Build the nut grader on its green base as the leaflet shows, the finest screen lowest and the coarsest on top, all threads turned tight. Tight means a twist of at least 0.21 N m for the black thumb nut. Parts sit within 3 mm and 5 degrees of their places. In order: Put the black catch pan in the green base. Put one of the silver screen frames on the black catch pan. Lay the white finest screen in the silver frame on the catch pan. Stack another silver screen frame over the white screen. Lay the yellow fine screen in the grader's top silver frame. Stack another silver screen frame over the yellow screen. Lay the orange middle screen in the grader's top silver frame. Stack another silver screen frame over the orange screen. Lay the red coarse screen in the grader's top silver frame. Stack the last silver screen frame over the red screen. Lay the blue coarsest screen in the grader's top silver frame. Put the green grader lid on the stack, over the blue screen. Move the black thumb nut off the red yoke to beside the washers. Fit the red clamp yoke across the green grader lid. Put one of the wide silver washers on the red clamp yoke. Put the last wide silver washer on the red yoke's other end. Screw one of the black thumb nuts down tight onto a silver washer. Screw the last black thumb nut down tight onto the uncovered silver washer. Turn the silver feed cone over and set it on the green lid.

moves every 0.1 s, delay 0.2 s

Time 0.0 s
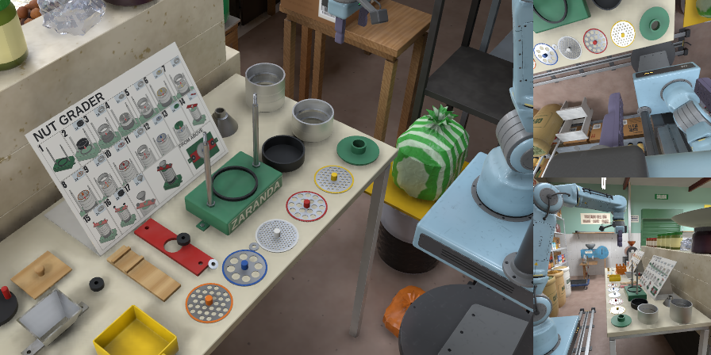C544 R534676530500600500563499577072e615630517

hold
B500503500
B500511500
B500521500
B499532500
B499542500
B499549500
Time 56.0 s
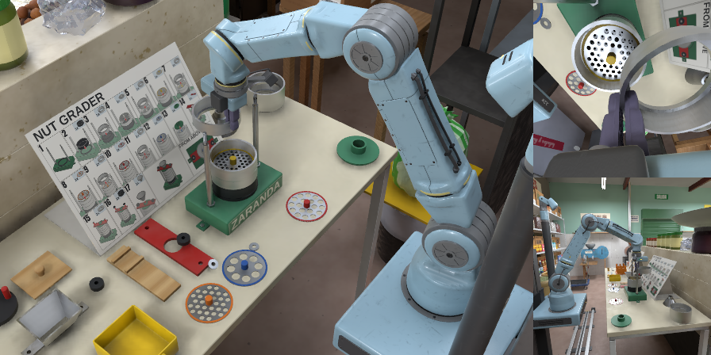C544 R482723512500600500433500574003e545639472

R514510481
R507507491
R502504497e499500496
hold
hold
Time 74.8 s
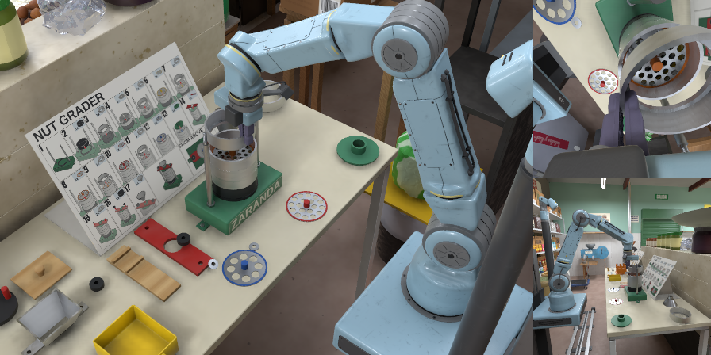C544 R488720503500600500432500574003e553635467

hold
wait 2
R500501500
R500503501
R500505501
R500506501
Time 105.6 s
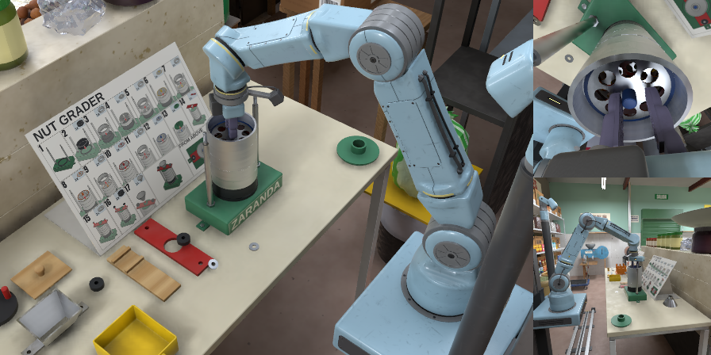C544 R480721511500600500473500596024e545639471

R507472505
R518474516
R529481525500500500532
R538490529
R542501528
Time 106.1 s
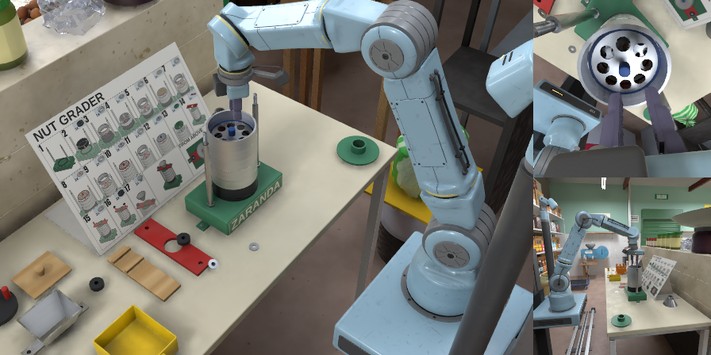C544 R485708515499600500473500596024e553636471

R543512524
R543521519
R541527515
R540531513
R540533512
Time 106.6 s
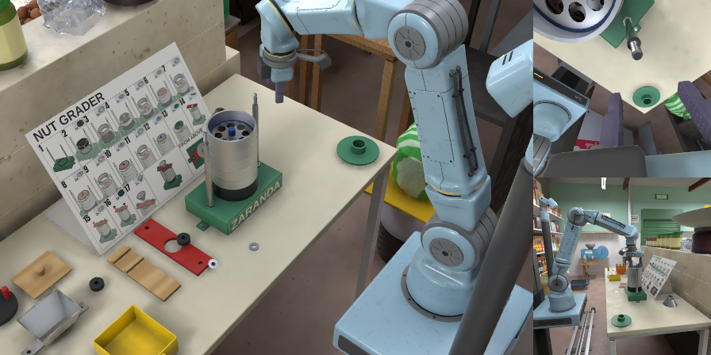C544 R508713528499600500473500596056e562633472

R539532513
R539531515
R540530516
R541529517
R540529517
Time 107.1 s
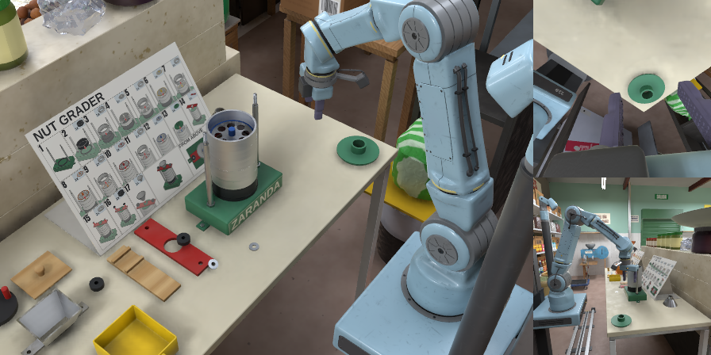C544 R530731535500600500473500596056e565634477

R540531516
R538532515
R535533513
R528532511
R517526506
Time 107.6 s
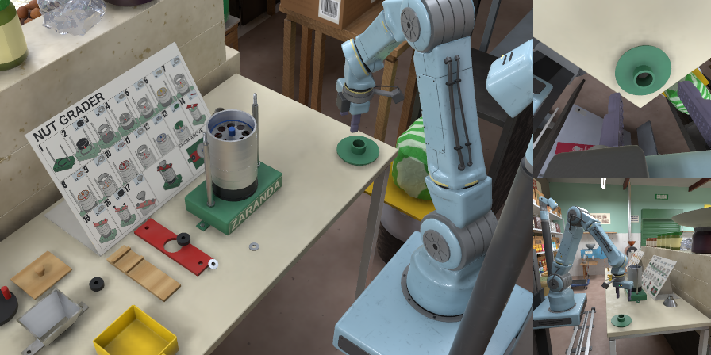C544 R552748543499600499473500596056e567638490

R508518502
hold
hold
hold
hold
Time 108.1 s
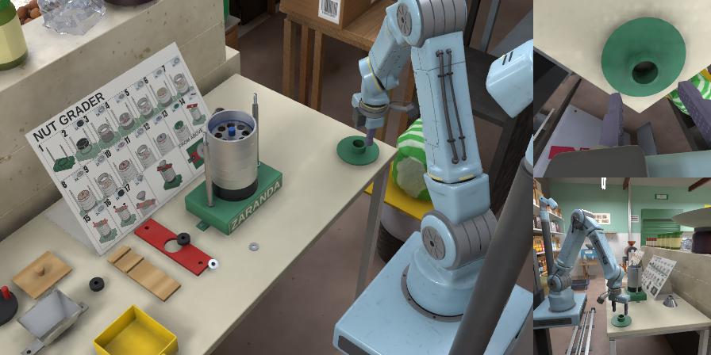C544 R559758545499600499473500596056e567641497

R497507501
R494514502
R493518503
R494518502501500500489
R496515503
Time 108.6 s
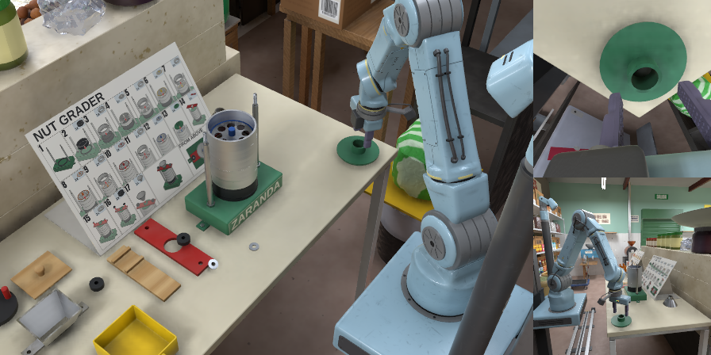C544 R557762546500600499473500596056e565644500

R498511503
R500506502
hold
hold
R500499500500500500460
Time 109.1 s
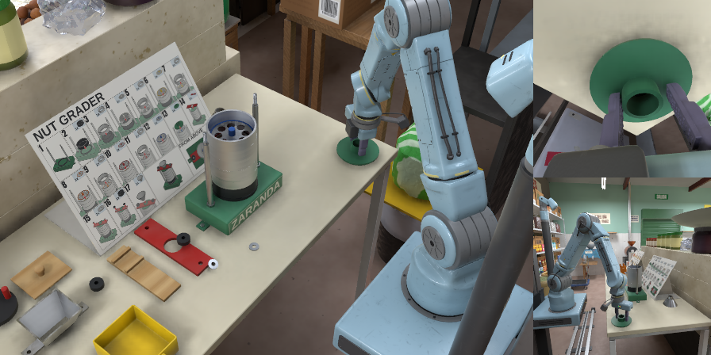C544 R556768547500600500473500596045e564647504

R500500500500500500460
R500500500500500500460
R500500500500500500462
hold
hold
R500499500
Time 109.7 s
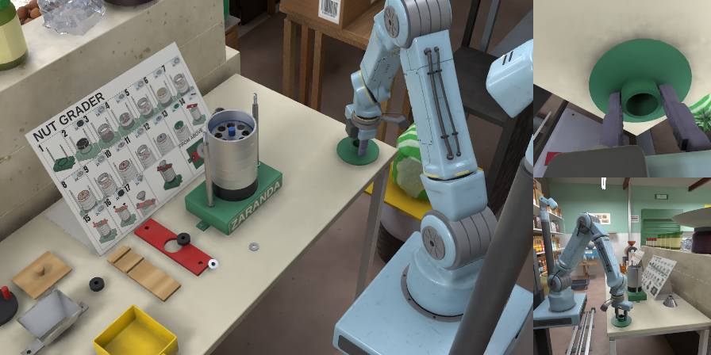C544 R556768547500600500473499596037e564647504

R500493500
R499486498
R493476493
R486467488e497483469
R479463481e497482463
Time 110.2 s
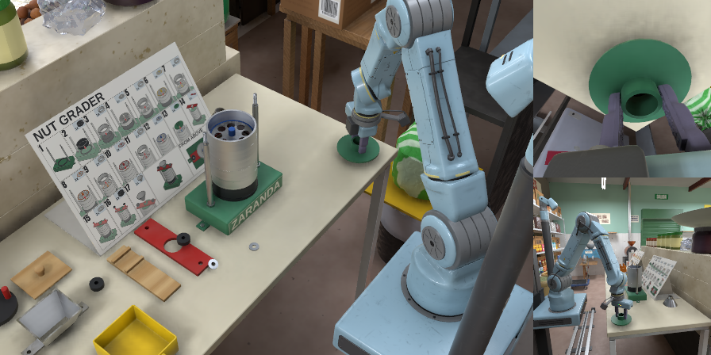C544 R555763546500600500473500596037e564643499

R473463477
R470465475
R468465474499500500500
R467467474
R467466475
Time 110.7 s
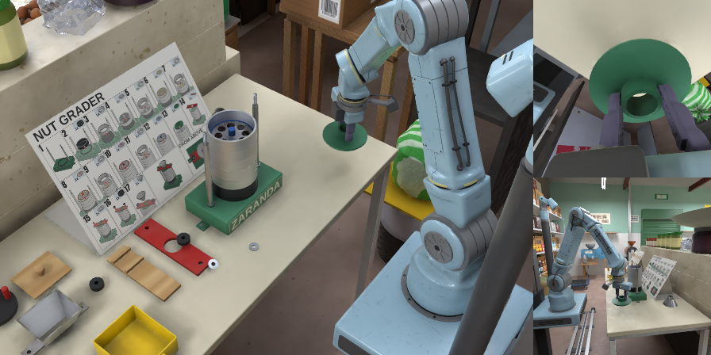C544 R541744535500600501473499596037e565634479

R468466475
R469465475
R470465474
R471464472
R472464473
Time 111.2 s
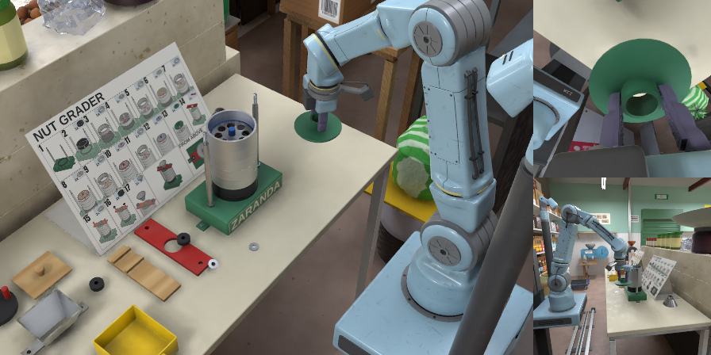C544 R524725521500600500473499596037e569630466

R470465474
R466468477
R462470480
R456477488
R451485496
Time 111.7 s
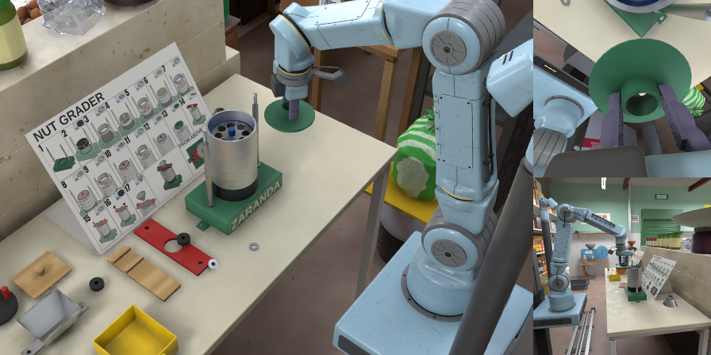C544 R506706508500600501473499596037e569630461

R451498502
R457508505
R472515505
R486517503
R496512502
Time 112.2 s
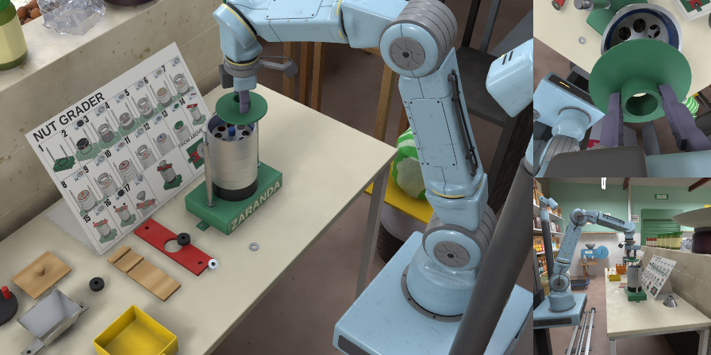C544 R482703507500600500473500596037e551636468

R499506501500500500500
hold
hold
hold
R501501500
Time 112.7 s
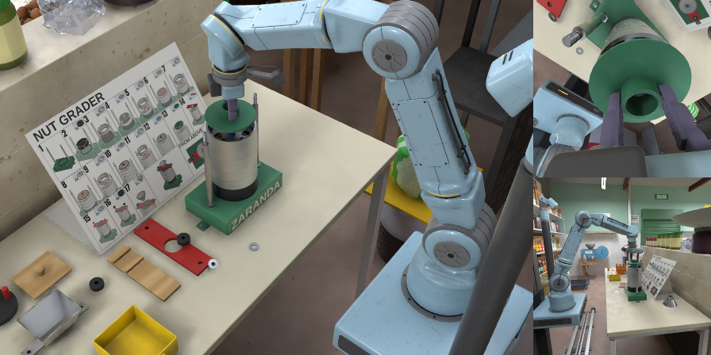C544 R480707508500600500473500596037e550637469

R501503500
R500505500
R499506500
R500506500
R500505500
R500505500
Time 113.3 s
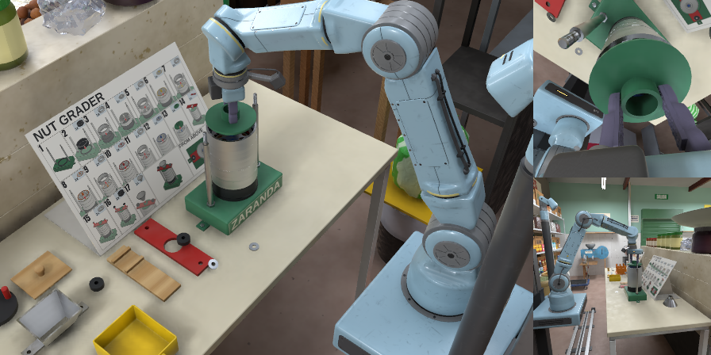C544 R480710508500600500473500596037e549637469

R500505500
R500505500
R500505501
R500504501
R501502500
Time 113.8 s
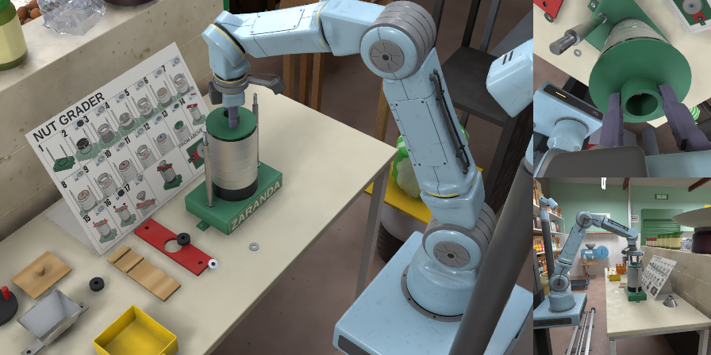C544 R480713508500600500473500596037e548637470

R501502499
R500502500
hold
hold
R500501500499500500510
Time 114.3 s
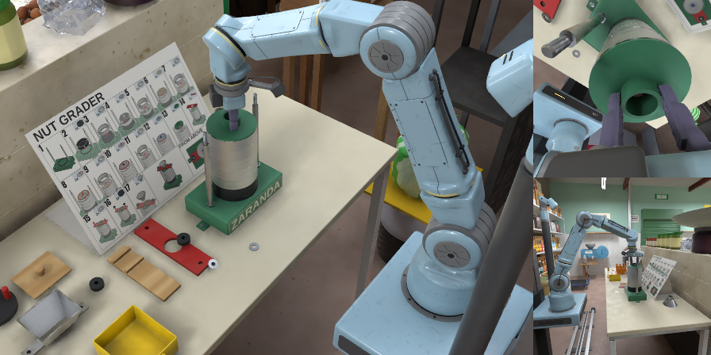C544 R480714508500600501473499596037e548637470

hold
hold
hold
hold
R500495499
R500489498
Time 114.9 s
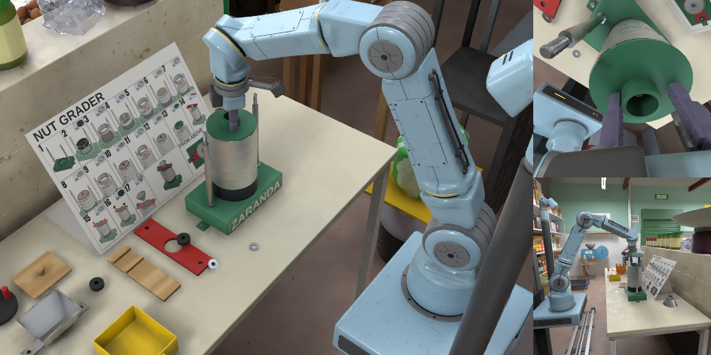C544 R480714508500600500473500596047e548637470

R498484495
R494481491500500500494
R485481482
R476483472
R470492467
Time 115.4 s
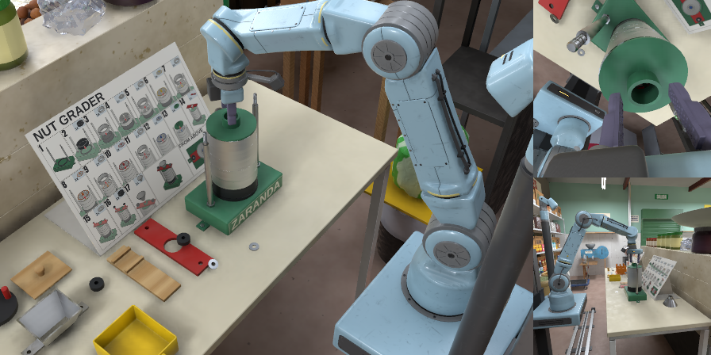C544 R478707505500600500473500596045e549637468

R468503468
R470520472e475512491
R475534477
R481543481
R486546485500500500500
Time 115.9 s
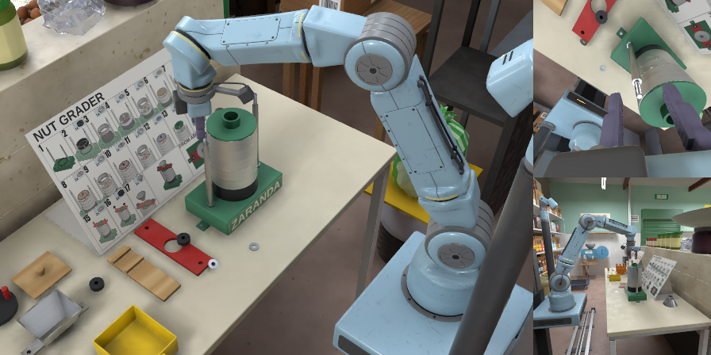C544 R462709489500600500473500596041e537642464

R490548485
R493548484
R496549483
R497549483
R498548486
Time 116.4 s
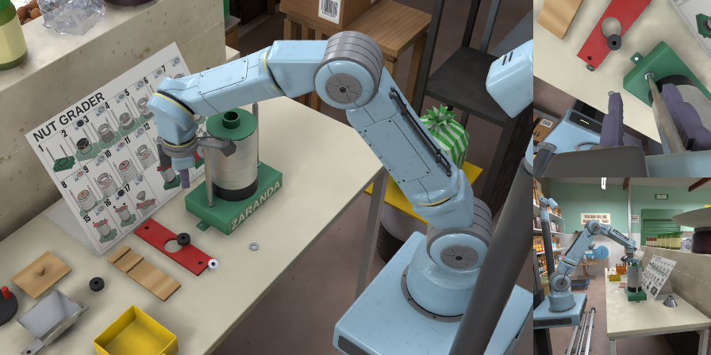C544 R456735480500600500473500596041e526649463

R499547489
R499539492
R499527496
R500514499
hold
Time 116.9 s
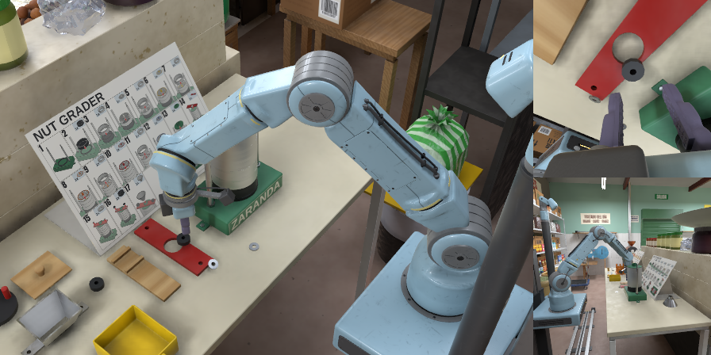C544 R455759474500600500473500596041e517657462

R500500500
hold
hold
R499505499
R497511499
R496515499
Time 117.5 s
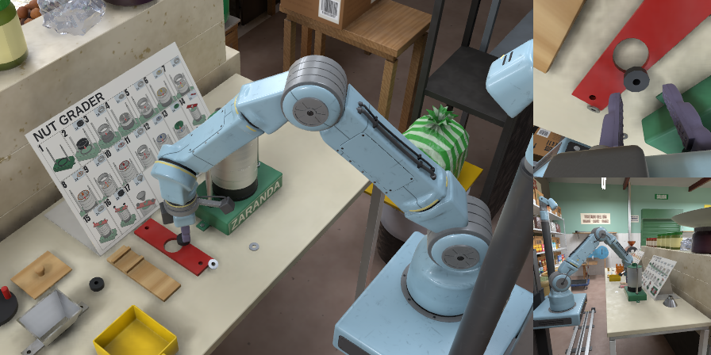C544 R455762474500600500473500596041e516658463

R498514501500500500496
R499509502
R499504502
hold
R500500501
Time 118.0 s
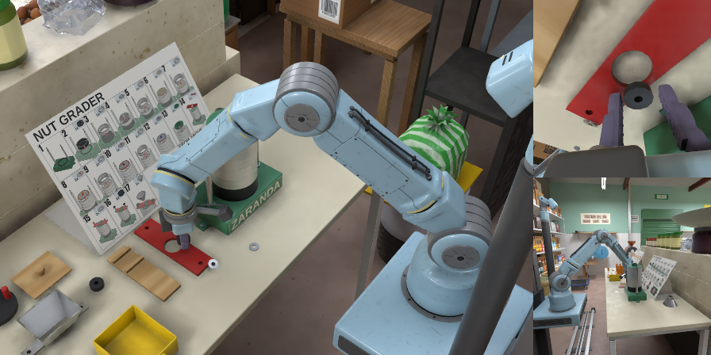C544 R453768474500600500473500596037e513661463

R500500501500500500463
R500500500
hold
hold
hold
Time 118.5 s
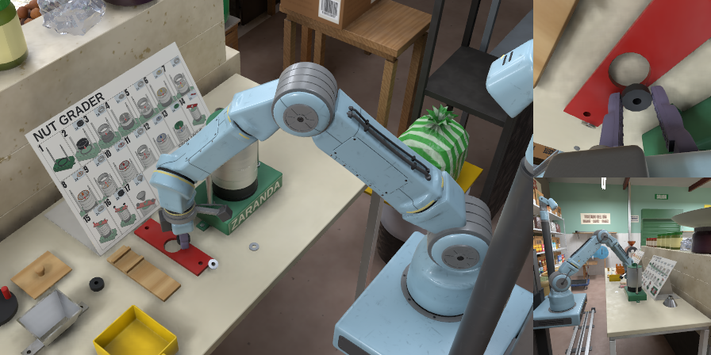C544 R453768474500600500473500596029e513661463

R500496500
R501490500
R507484498
R515482494
R527484489
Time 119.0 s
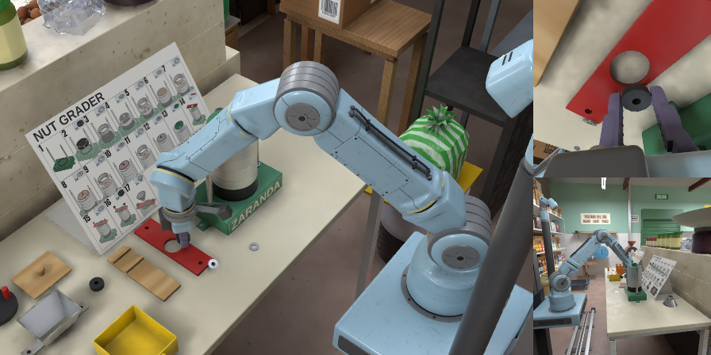C544 R454765474500600500473500596029e515659463

R538491485
R543501484
R542510484
R535517486
R525520490
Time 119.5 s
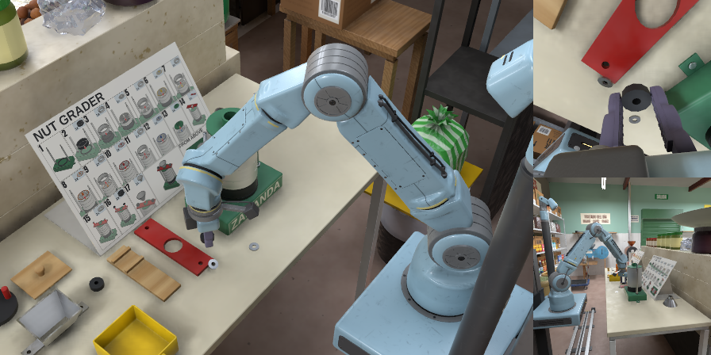C544 R472761467500600500473500596029e527648459

R513518495
R506514498
R501507499
R500502500
hold
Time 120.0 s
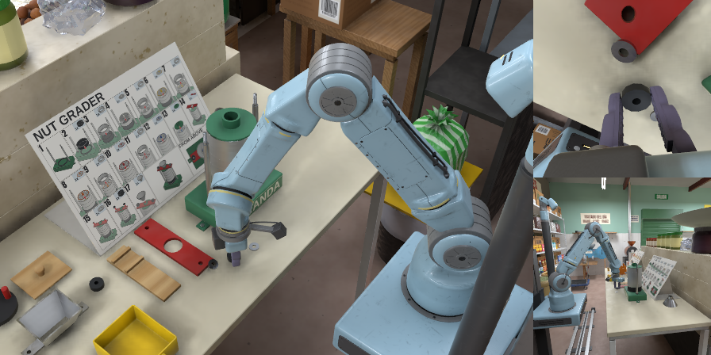C544 R481770463500600500473500596029e525649458

hold
R500500500500500500510
R500500500501500500509
hold
R500500500500500500500
R500499500
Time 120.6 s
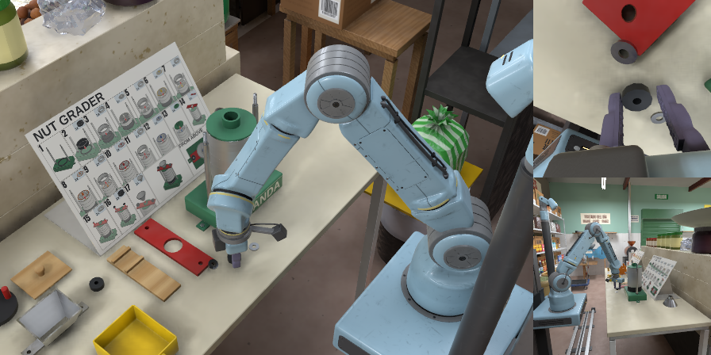C544 R481770463500600500473500596038e525649457

R500494499
R500488497500500500530
R494481497500502500500
R485477497500505500500
R475477498500514500500
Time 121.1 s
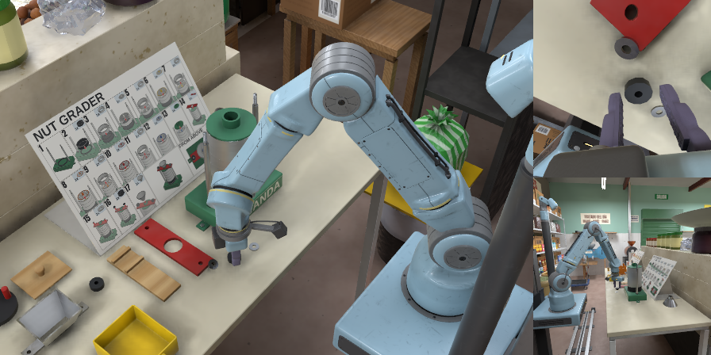C544 R480765462500600500474500597046e528647457

R468481499500524500500
R466489501499529500500
R467495505499531500500
R469498507500531499500e480516488
R468499507500531500500
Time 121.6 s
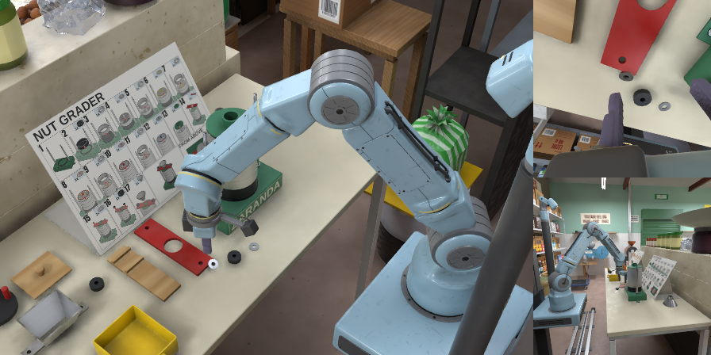C544 R464756463500600500518500598068e524650452

R466505507500529500500
R465512509500526500500
R471517506500517500500
R480516504
R490510503
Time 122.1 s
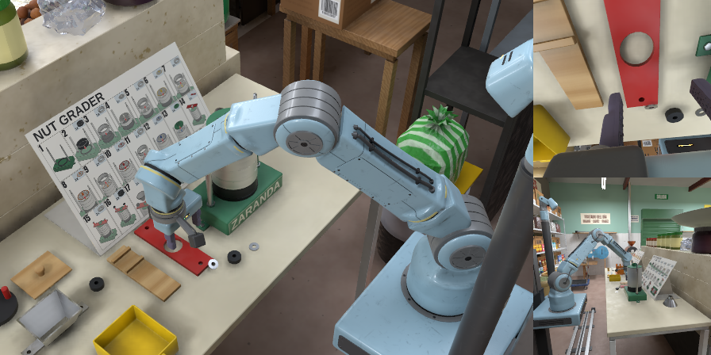C544 R446761467501600500562500578068e511662449

R497505501500500500500
hold
R500500500
hold
R498506503
R495514507500499501500
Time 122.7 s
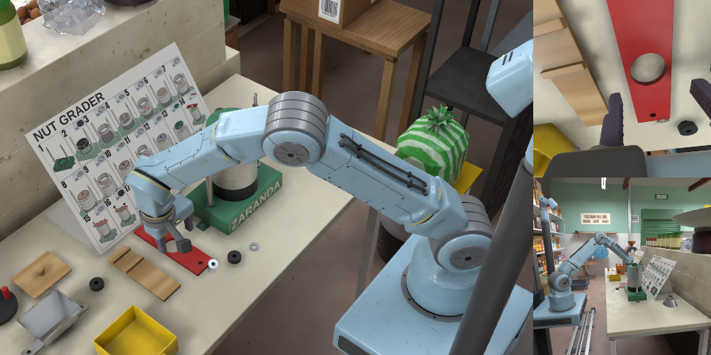C544 R444763467500600500563500578068e508665449

R495517507
R498515505500499500490
R501510503
R501505503
hold
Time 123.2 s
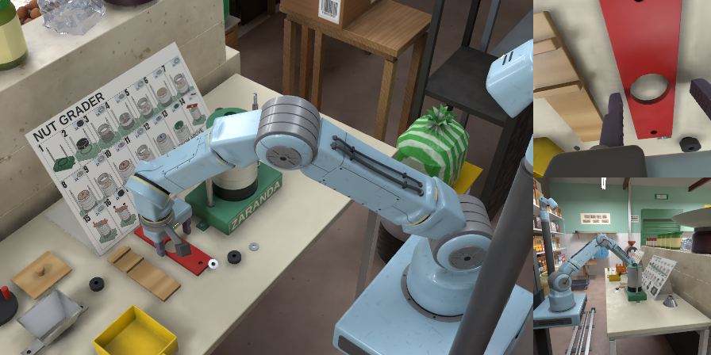C544 R442770470500600500562500579060e505670452

hold
R500500500500500500460
R500500500500500500460
R500500500500500500460
R500500500500500500490
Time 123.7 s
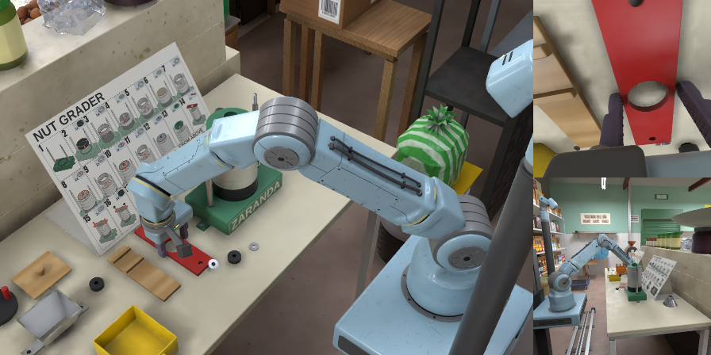C544 R443771471500600500562500579052e505670452

R500500500500500500490
R498499502500500500490
R494498504
R495494504
R498489502
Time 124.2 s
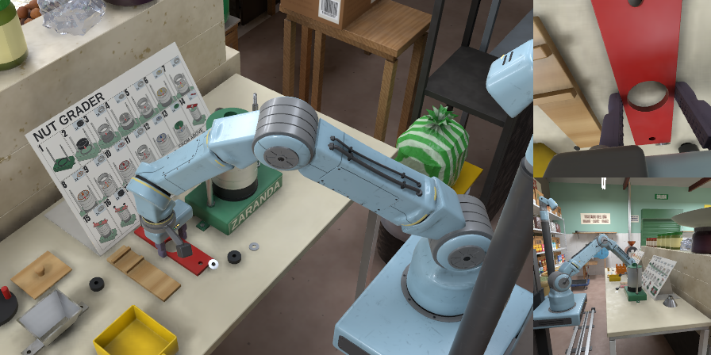C544 R442771471500600500562500579051e504670453

R500483500
R501479499
R507470496500501500500
R513460493500503500500
R516458490500509500500
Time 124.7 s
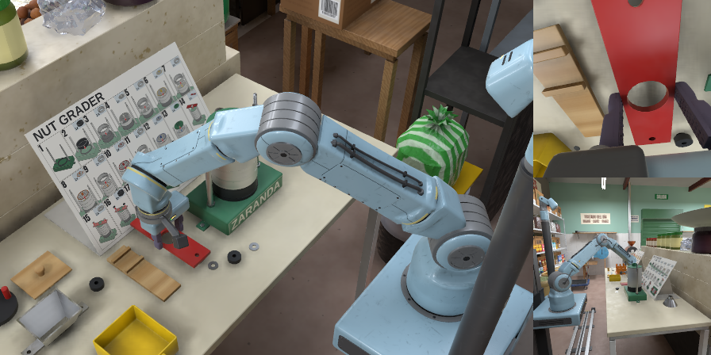C544 R442763472500600500562500579051e509665452

R516464490500515499500
R514473492500518499500
R512478494500519500500
R511480495500519500500
R511480495500519499500
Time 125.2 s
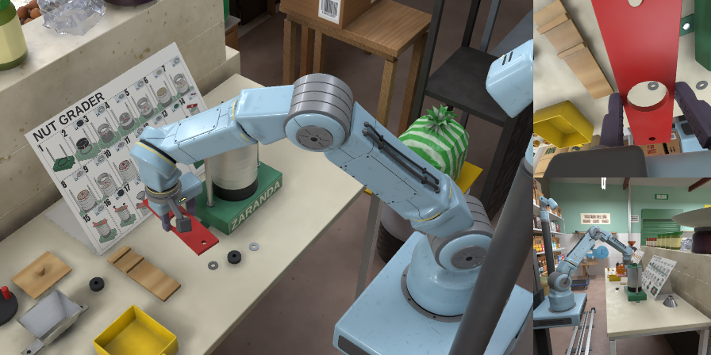C544 R449744467500600500579500562051e520653446

R511480496500519499500
R511480497500519500500
R511480498500519500500
R511480499500519499500
R511480501500520499500
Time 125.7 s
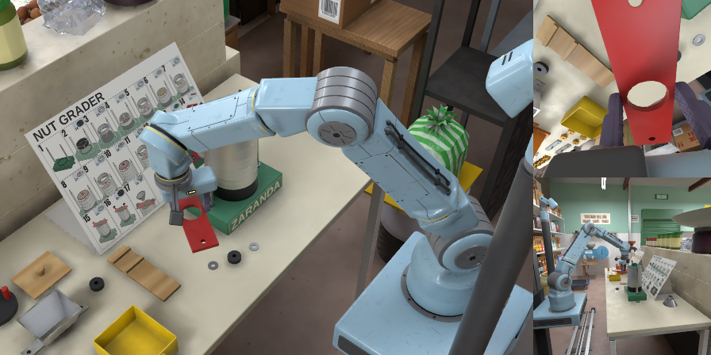C544 R455733465499600500596501529051e528647442

R512480502500519500500
R512480505500519500500
R512479506500519500500e512493496
R512480509500519500500
R513480511500519499500
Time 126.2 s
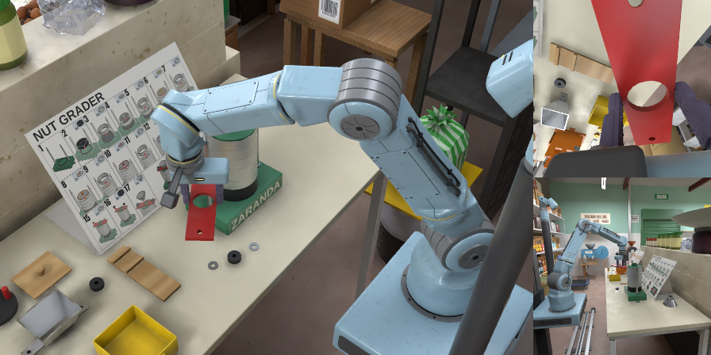C544 R462722466500600500600500492051e535643440

R513481516500519499500
R512481519500519500500
R513481523499519500500
R514481527499518500500
R514482535500516500500
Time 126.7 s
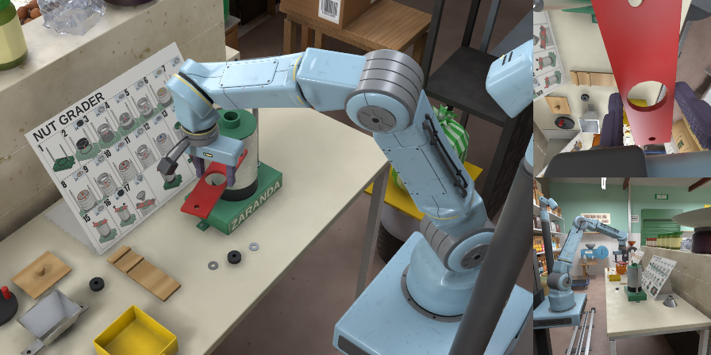C544 R469711474500600500590500457051e541639441

R513482542500514500500
R508488539500508500500
R504495531
R501500516
hold
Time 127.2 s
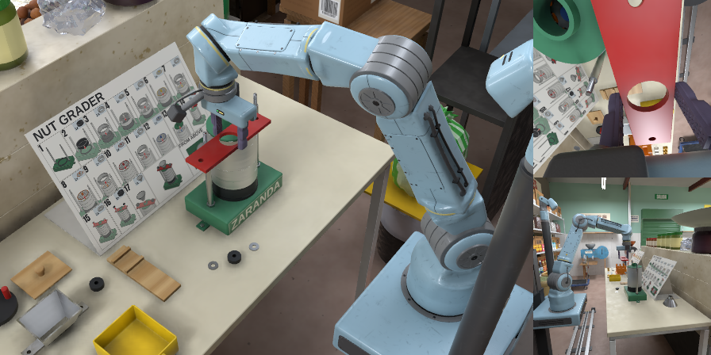C544 R475703493499600500577500437051e542639448

hold
hold
hold
R500499508
R499499516
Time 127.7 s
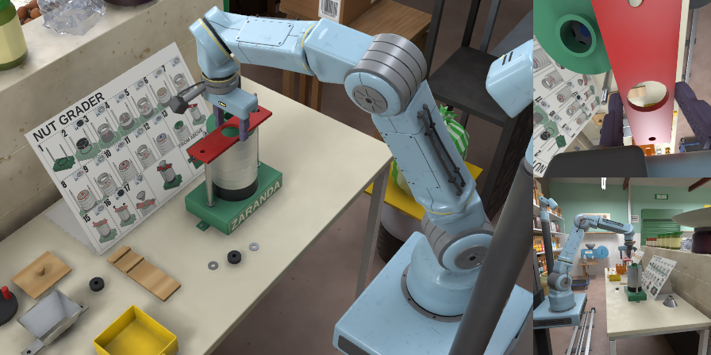C544 R475703496500600500578500437051e541639449

R498499524
R497500528
R497500530
R498501530500499500500
R499503524
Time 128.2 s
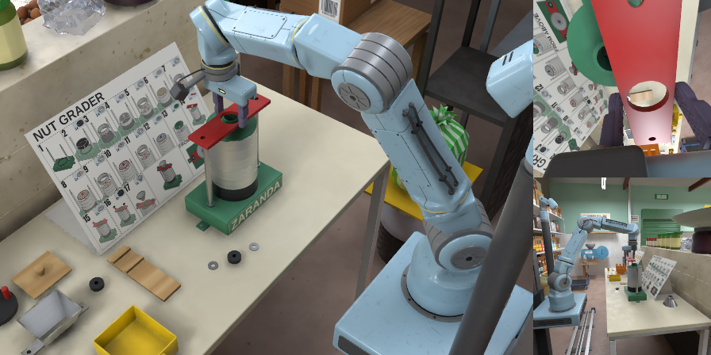C544 R474703509500600500578500437051e535642455

R498505518
R499504508
R500502503
hold
R500500500
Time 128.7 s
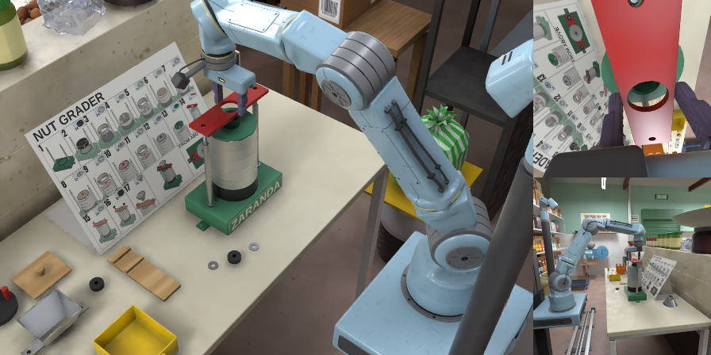C544 R474705517500600500578500438051e532645460

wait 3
R500501500
R500503499
R500505499
R500505500
R500505500
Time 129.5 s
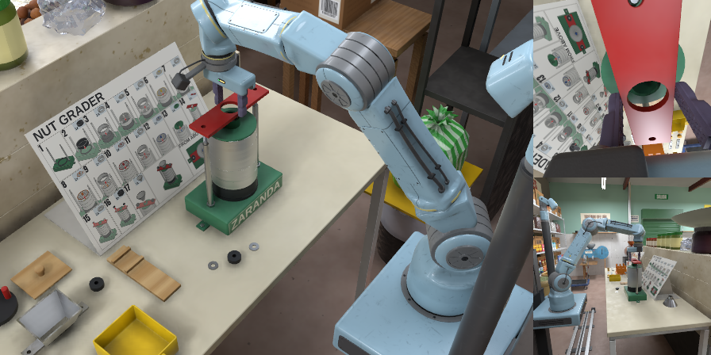C544 R474706517500600500578500438051e532645459

R500505500
R500506500
R500505500
R500505500
R500505500
